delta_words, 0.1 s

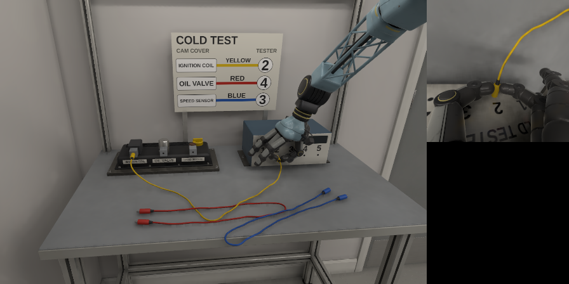R 240 455 915, -32 95 8, -92 -28 -28, 8, tips 0 -19 158, 30 94 176, 0 13 160, -30 96 176. Camera 498, 0 39 92, 100 -1 0

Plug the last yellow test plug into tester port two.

R right 2 up 5 near 3 tipaway 0 open 6t500495500i500505498m500505500r500504498
